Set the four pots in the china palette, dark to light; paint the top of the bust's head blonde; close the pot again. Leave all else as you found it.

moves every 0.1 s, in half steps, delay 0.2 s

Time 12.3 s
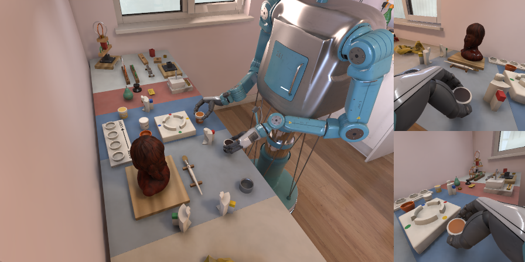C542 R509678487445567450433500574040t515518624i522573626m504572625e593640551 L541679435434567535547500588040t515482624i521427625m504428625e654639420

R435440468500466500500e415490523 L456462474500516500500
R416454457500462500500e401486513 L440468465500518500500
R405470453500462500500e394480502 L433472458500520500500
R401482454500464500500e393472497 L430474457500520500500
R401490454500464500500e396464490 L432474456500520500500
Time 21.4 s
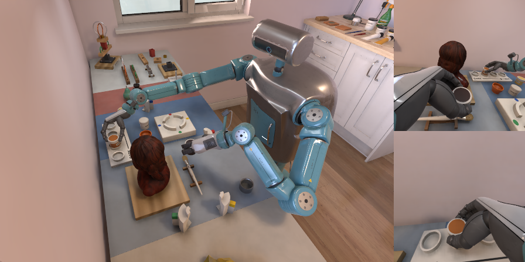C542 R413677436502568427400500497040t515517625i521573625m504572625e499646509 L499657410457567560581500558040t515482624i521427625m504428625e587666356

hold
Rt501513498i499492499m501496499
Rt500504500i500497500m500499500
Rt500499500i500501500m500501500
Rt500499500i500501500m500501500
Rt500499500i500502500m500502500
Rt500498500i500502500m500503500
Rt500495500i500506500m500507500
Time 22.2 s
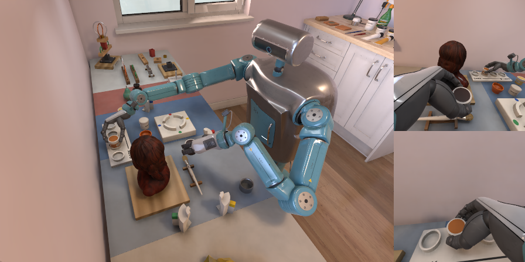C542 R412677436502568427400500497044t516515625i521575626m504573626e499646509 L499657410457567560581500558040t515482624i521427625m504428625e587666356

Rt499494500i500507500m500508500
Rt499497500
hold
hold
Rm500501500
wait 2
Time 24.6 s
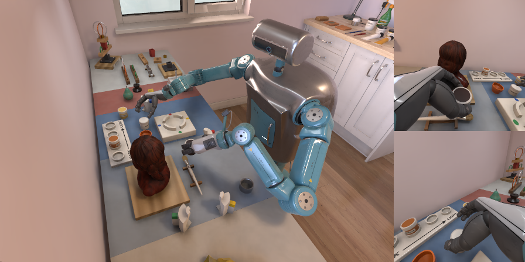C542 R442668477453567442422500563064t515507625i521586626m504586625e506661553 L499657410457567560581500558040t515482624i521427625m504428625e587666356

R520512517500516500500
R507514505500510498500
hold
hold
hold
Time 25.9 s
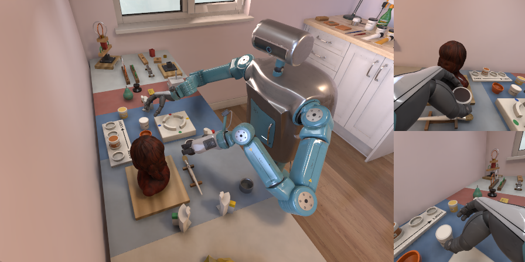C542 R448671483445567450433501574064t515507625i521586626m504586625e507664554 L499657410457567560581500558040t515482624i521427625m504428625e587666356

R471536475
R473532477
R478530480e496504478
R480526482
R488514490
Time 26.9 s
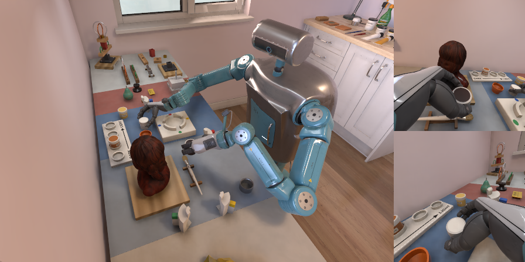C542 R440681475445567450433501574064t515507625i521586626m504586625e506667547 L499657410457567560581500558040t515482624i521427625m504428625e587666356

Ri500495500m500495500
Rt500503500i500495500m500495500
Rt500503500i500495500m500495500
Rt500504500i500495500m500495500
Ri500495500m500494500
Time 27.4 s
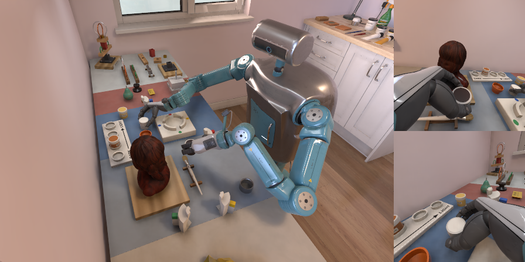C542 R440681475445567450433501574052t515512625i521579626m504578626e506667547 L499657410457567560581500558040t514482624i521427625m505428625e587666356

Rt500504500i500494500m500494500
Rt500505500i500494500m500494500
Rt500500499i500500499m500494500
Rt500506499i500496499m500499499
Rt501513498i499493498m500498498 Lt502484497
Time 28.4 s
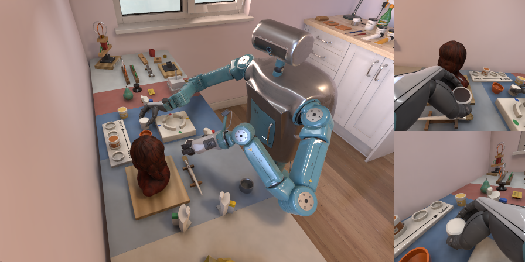C542 R440681475445567450433501574040t515516624i521573625m504571625e506667547 L499657410457567560581500558040t515482624i521427625m505428625e587666356

hold
R500496500
R500476500
R494454499
R462450495500494500500
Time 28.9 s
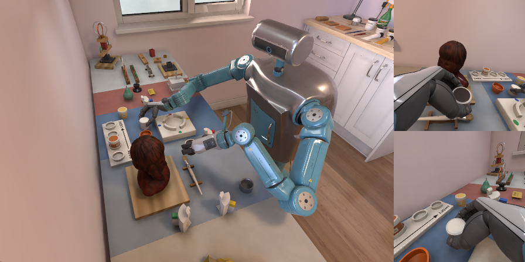C542 R440681475445567450433501574040t515516624i522572625m504571625e506667547 L499657410457567560581500558040t515482624i521427625m505428625e587666356

R427456494500488500500e479464488
R405462492500486500500e476460480
R396468490500486500500e477462468 Lt503484497m500506498
R394476488500488500500e479464455
R398484490500490502500e482464449
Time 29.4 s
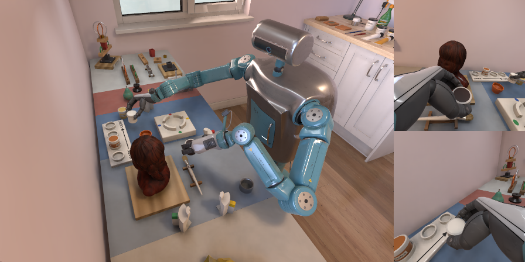C542 R423669473450567446427501569040t515516624i522572625m504571625e502660543 L499657410457567560581500559040t515482624i521427625m504428625e587666356

R413496491500492502500e486470448
R429506494498494502500e489476453
R452514495498496502500
R475516499500498502500
R490512500
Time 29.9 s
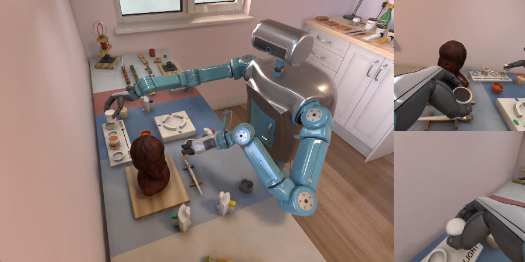C542 R400667471454567442422501563040t515516624i522572625m504571625e497651530 L499657409457567560581500559040t517482624i521427625m504428625e587666356

hold
Lt500484497
hold
hold
R498516500502500500500
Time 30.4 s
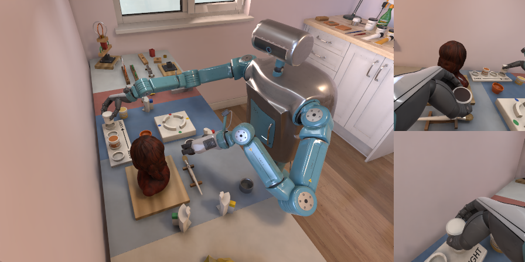C542 R398669470454567442422500562040t515516624i522572625m504571625e497650527 L499657410457567560581500558040t516482624i521427625m504428625e587666356

R496530501505500497500
R496532501
R498524500
R502522500
R502518500
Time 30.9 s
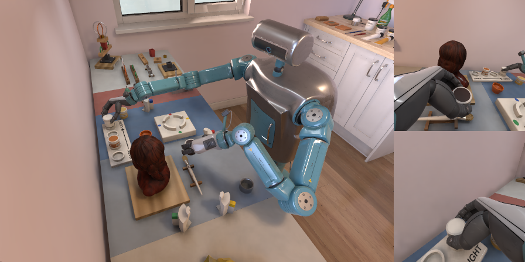C542 R397675471455569443422500562040t515516624i522572625m504571625e497651526 L499657409457567560581500558040t516482624i521427625m504428625e587666356

R500510500
R500504500
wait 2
R500504500t501508499i499495499m500497499
Rt499500500i500499500m500499500
Rt500499500i500501500m500501500
Rt500499500i500502500m500502500
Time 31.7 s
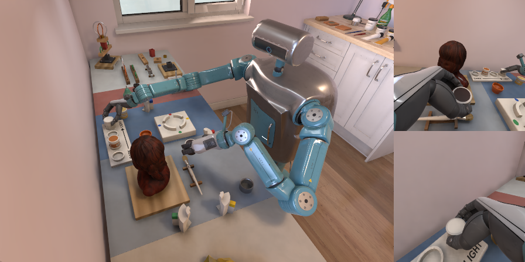C542 R398678471455569443422499562042t515515624i522573625m504571626e498653525 L499657410457567560581500558040t516482624i521427625m504428625e587666356

Rt500499500i500502500m500503500
Rt500498500i500503500m500503500
Rt500493500i500508500m500510500
Rt500495500
Rt500499500
Ri499502500
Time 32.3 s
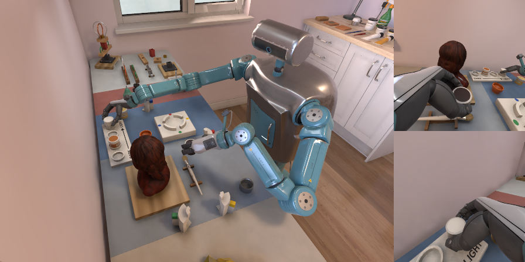C542 R398678471455569443422500562054t515510624i522580625m504579626e498653525 L499657410457567560581500558040t516482624i521427625m504428625e587666356

hold
hold
R509484513
R522468528t500498500i500502500m500503500 Lt499484497
R530462541502508498500t500497500i500503500m500504500
R536464546503518495500
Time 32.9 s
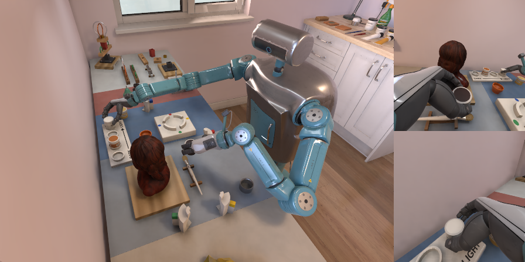C542 R399676472455569443422500562057t515510624i521583625m504583626e498653527 L499657409457567560581500558040t516482624i521427625m504428625e587666356

R539472551503526495500e502496540
R540482557505530493500e503496536
R539490555505532493500e503498526
R537494552505532493500
R534496546505532493500 Lt502484498
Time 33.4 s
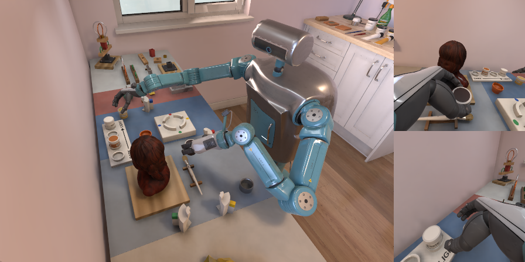C542 R409668487447573456436500577063t515508624i521586625m504587626e499653539 L499657410457567560581500558040t514482624i521427625m504428625e587666356

R529498541505530493500
R523502532503524493500
R517504523503518495500
R507506515503514495500
R501508506502510498500
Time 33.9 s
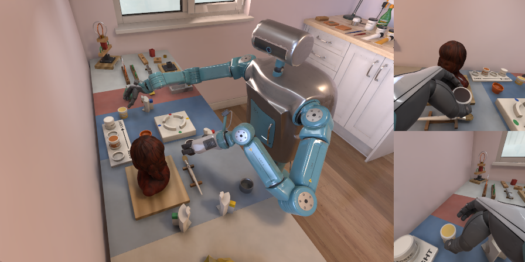C542 R417668498442577472458501591063t515508624i521586625m504587626e499654542 L499657410457567560581500558040t515482625i521427625m504428625e587666356

hold
hold
hold
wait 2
R485518495
R471538489
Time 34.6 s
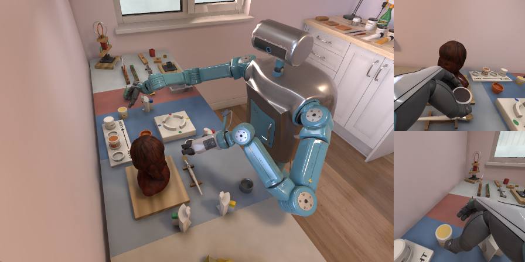C542 R417669500442578476463500593063t515508624i521586625m504587626e499654541 L499657410457567560581500558040t515482625i521427625m504428625e587666356

R469544486
R471538489
R476532491 Lt503484497
R480528492
R487516494
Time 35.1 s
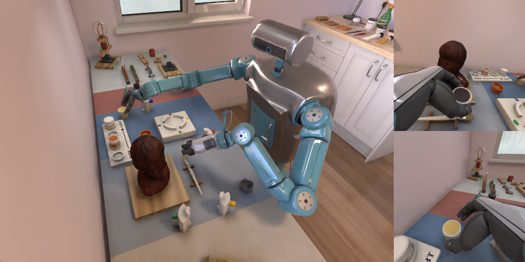C542 R410678497442578476463500593063t515508624i521586625m504587626e499655535 L499657410457567560581500559040t515482625i521427625m504428625e587666356

hold
R500500500
Rt500504500i500497500m500497500
Rt500506500i500495500m500495500
Ri500495500m500495500
Rt500505500i500495500m500495500
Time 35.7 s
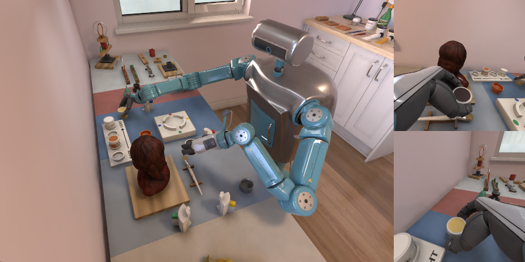C542 R408681496442578476463500593062t515508624i521585625m504586626e499656532 L499657410457567560581500558040t516482625i521427625m504428625e587666356

Rt500504500i500495500m500495500
Rt500504500i500495500m500495500 Lt500484497
Rt500504500i500495500m500494500
Rt500504500i500495500m500494500
Rt500499500i500501500m500494500
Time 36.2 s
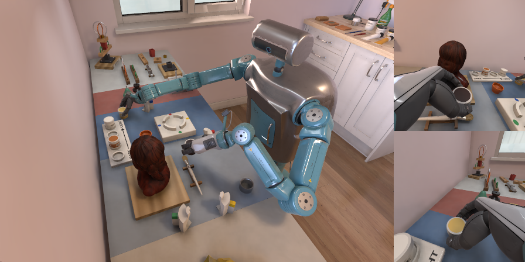C542 R408681496442578476463500593047t516516624i521577625m504578626e499656532 L499657410457567560581500558040t516482625i521427625m504428625e587666356

Ri500501500m500494500
Rt500504499i500497499m500499499
Rt500513499i500492499m500499499
Rt501519497i500489498m500497498
Rm500495498
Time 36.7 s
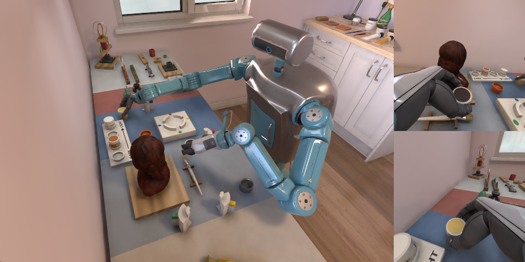C542 R408681496442578476463500593044t516515624i521576625m504572626e499656532 L499657410457567560581500558040t516482624i521427625m504428625e587666356

Ri500488498m500493498
hold
hold
R502478500i499489498 L501486494500498500500
R503454495500496500500e493476507 L500472488500496500500
R511446475500484500500t501511498i499492499m500496499 L501458484500494500500
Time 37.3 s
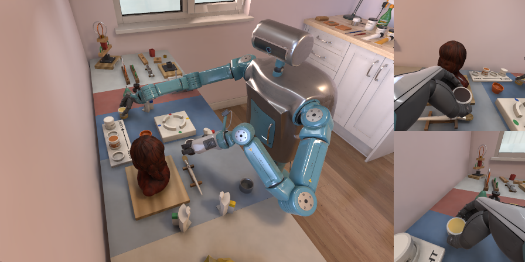C542 R408681496442578476463500593040t515518624i522574625m504572625e499656532 L499657410457567560581500558040t516482624i521427625m504428625e587666356

R521450451500474500500t501512498 L500450482500492500500
R527458431500468500500t501514498i500491499m500495499 L500446480500492500500
R530464423500466500500t501516497i500490498 L500444478500492500500
R530470417500464500500t501517497i500489498 L502444479500492500500
R530474415500464500500i499489498e497488484 L502442479500492500500
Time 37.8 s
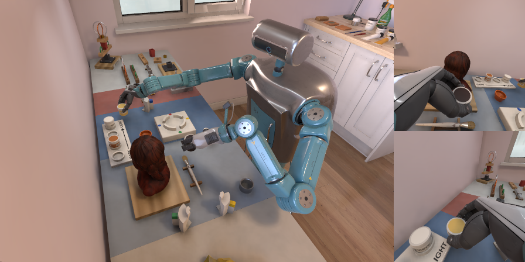C542 R412669486446578467448500585041t515518624i521574625m504572625e498652533 L499646405453567558578500563040t516482624i521427625m504428625e583660355

R530478413500464498500e496488480 L502442479500494500500
R530480413500464500500e497490476 L502444479500494500500
R528484413500464500500 L500450480500494500500
R526482413498464500500 L500454482500494502500
R525484411498464500500 L501464485
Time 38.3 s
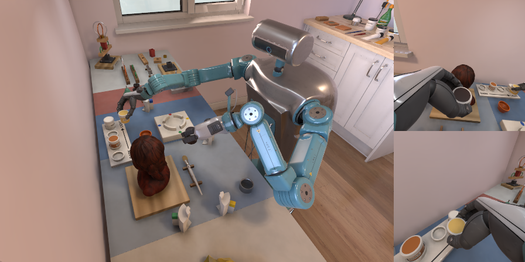C542 R421663462461578452423500563040t515518624i521574625m504572625e497650528 L499630399450567554573499568040t516482624i521427625m504428625e578650353

R525486409500464500500 L500474490500496500500
R525488409500464500500 L499486494
R524486414498466500500e502482457
R521488429498472500500e501480465
R516490448500480500500
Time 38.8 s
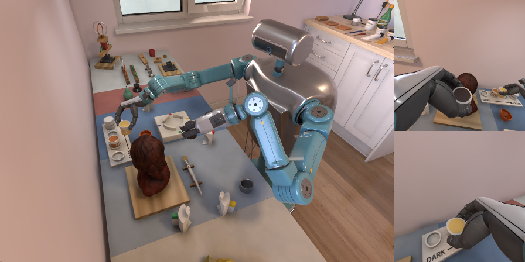C542 R428659437479578441406500534040t515518624i521574625m504572625e497647517 L499622395447567553570500571040t516482624i521427625m504428625e576645353

R509494472500488500500
hold
hold
hold
L502500500
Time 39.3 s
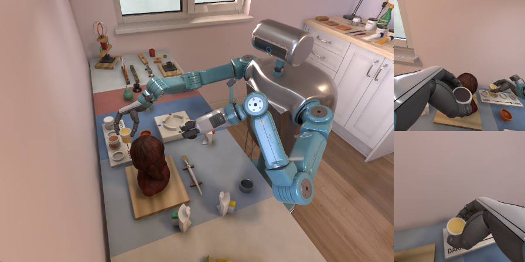C542 R432657425489578438402500518040t515518624i521574625m504572625e498644510 L499622395447567553570500571040t516482624i521427625m504428625e576645353

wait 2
B501499499
B502498497
B502498496
B503498495
B504498494
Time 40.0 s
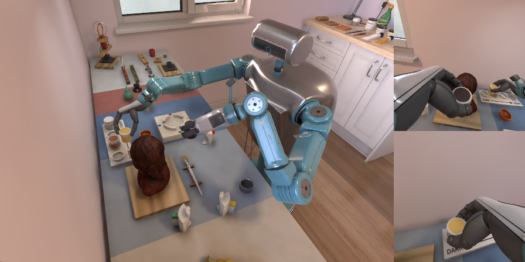C542 R431657426489578438402500518040t515518624i521574625m504572625e497644511 L498622396447567553571500571040t516482624i521427625m504428625e575645354

B504497494
R500500500 B505496493
Lt499484497m501505499 B506496492
B506496491
B506495490
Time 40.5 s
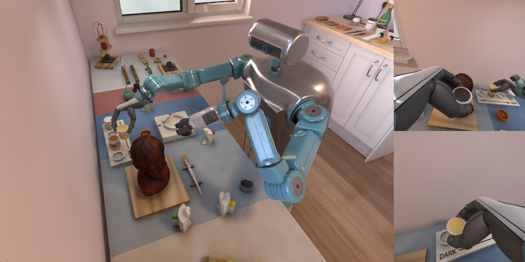C542 R428657432487578438402500521040t515518624i521574625m504572625e495644515 L493622400449567554572500569040t516482624i521427625m504428625e570645356

B507495489
B508495489
Lt502484497 B508495489
B508494488
B508494487
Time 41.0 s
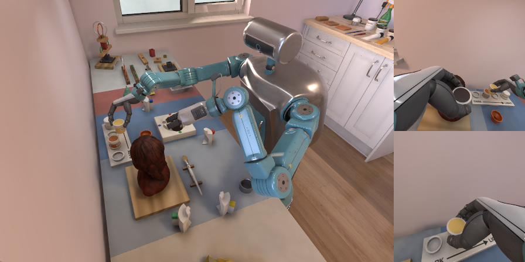C542 R421657440485578439403500525040t515518624i521574625m504572625e492644521 L486622406451567556575500566040t514482624i521427625m505428625e560645359

B508494487
B508494488
Lt503484497 B508494488
B509494487
B509494487
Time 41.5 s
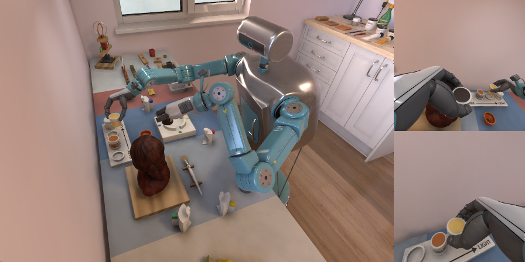C542 R414657452482578440404500529040t515518624i521574625m504572625e489644529 L476622414454567558578500562040t514482624i521427625m505428625e549645363

B508494487
B508494488
B508494488
B508495489
B507495489
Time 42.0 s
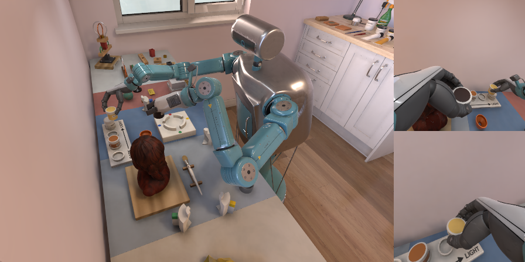C542 R407657464479578441406500534040t515518624i521574625m504572625e485644537 L468622423457567561581500558040t516482624i521427625m505428625e537645369

B507495489
B506495490
B506496491
B506496492
B505497493
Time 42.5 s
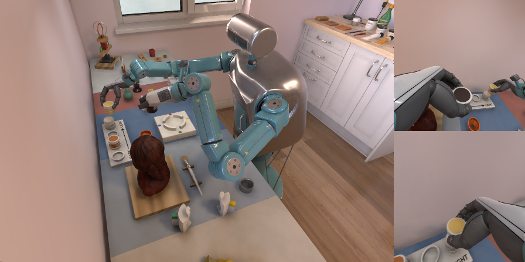C542 R401657474476578442407500538040t515518624i521574625m504572625e483644544 L460622431459567562584500555040t516482624i521427625m505428625e527645374

B504497494
B504497494
B503498495
B502498496
B502499498
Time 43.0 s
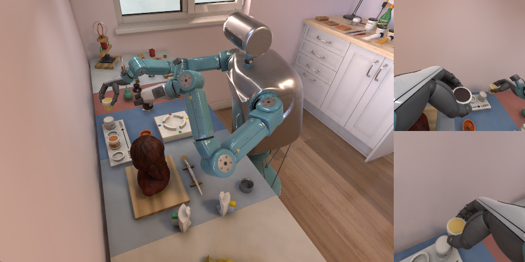C542 R398657481475578442409500540040t515518624i521574625m504572625e481644548 L456622436461567563585500553040t516482624i521427625m505428625e521645377

B501499499
hold
hold
hold
hold
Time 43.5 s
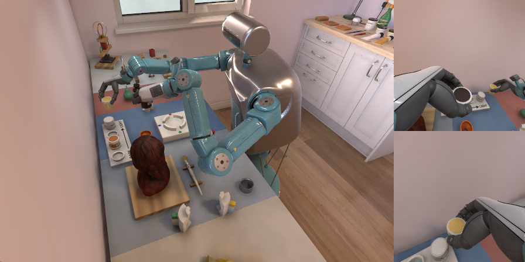C542 R397657483474578443409500541040t515518624i521574625m504572625e481644550 L454622438461567564585500552040t516482624i521427625m505428625e519645378

hold
R502500498 L498502500500498500500
R504504487500494500500 L489514496500488500500
R507508472500488500500 L476526491500478500500
R512508459500484500500 L463536489500470500500
R515506450500482500500 L455544489500466500500
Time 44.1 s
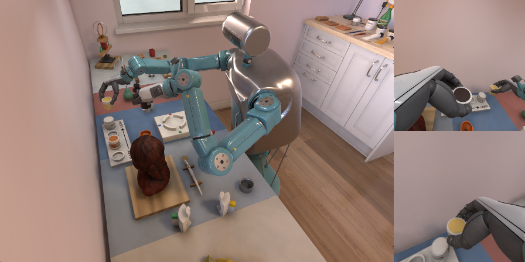C542 R397657482475578442408500540040t515518624i521574625m504572625e481644549 L453623437459567562583500555040t516482624i521427625m505428625e519645379

R518506446500480500500 L451548487500464500500
R518506446500478500500 L448550486500462500500
R516508446500478500500 L448556484500462500500
R514510448500478500500 L449562481498462500500
R513516453500480500500 L450570475498462500500
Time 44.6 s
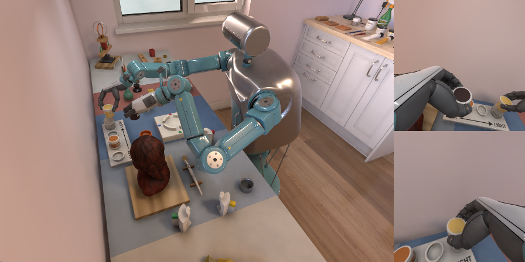C542 R402659468486578439403500523040t515518624i521574625m504572625e481644543 L440635433442567547562499578040t516482624i521427625m505428625e516650384

R508520460498482500500 L453574470500464500500e494524522
R506524466498484500500 L459578465500466500500e498524519
R503524475500486502500 L462578463500466500500e498526521
R501522484500488502500 L471570467500472500500e498524519
R500518490500492500500 L479558476500478500500e499520516
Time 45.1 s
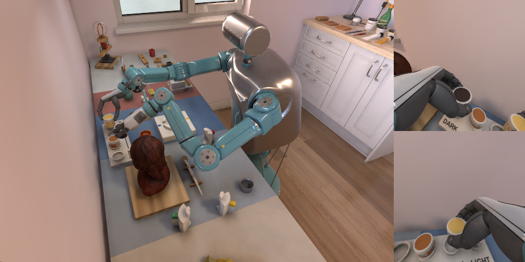C542 R405664456497578437400500505040t515518624i521574625m504572625e483644535 L427654425430567524532500595040t516482624i521427625m505428625e513656391

R501514494500494500500 L489542486498486500500
R502508498500496500500 L495526493498492502500
R500506500 L498514498
hold
hold
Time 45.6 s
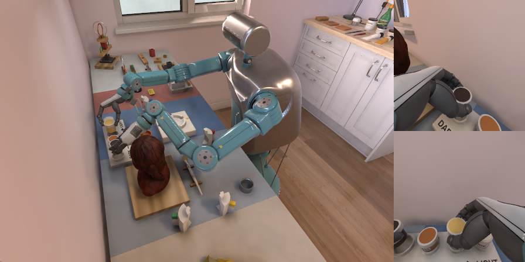C542 R405668453502578437400500497040t515518624i521574625m504572625e483645532 L421668419426567511515500599040t516482624i521427625m505428625e513662395

R500498502
hold
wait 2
R500516500 L498514500500500498500
R500530498 L496530499499500496500
R500532498 L498532498
